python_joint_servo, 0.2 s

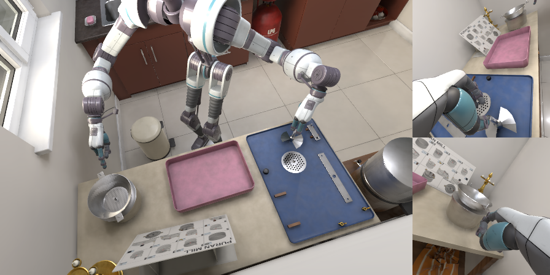R joints 40 44 -39 117 33 -52 20, 656 -118 102, 22 14 -97, 83 50 26, 0, tips 45 96 117, 40 136 150, 8 50 80. L joints -27 6 84 128 79 -89 -42, 52 624 153, 0 -1 -100, -100 -8 0, 29, tips 22 -33 153, 30 -83 154, 5 -83 154. Torso joints 514. Base. Camera 752 675 1113, -37 -35 -86, -56 83 -9
right.servo_j([0.700, 0.765, -0.680, 2.040, 0.577, -0.906, 0.346])
right.gripper.move(0.000)
right.move_thumb(0.045, 0.096, 0.117)
right.move_index(0.040, 0.136, 0.150)
right.move_middle(0.008, 0.050, 0.080)
left.servo_j([-0.478, 0.096, 1.463, 2.227, 1.378, -1.546, -0.742])
left.gripper.move(0.029)
left.move_thumb(0.022, -0.033, 0.153)
left.move_index(0.030, -0.083, 0.154)
left.move_middle(0.005, -0.083, 0.154)
torso.move(0.514)
base.move(0.000, 0.000, 0.000)

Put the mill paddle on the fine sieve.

right.move_index(0.040, 0.136, 0.149)
left.servo_j([-0.472, 0.084, 1.447, 2.216, 1.364, -1.533, -0.763])
left.move_index(0.030, -0.083, 0.155)
left.move_middle(0.006, -0.083, 0.155)
